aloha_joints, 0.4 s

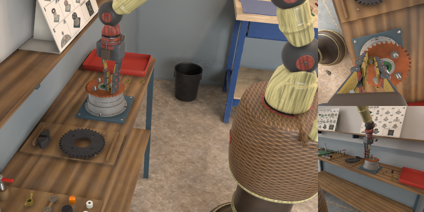R joints 1 25 29 77 2 50 -82, 658 21 124, 0 0 -100, 98 -19 0, 16. Torso joints 247. Base. Camera 373 1166 800, 7 -84 -54, -99 -12 6
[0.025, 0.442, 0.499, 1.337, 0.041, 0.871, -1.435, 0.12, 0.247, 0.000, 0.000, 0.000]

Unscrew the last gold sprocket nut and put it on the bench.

[0.028, 0.435, 0.503, 1.344, 0.053, 0.866, -2.141, 0.06, 0.247, 0.000, 0.000, 0.000]
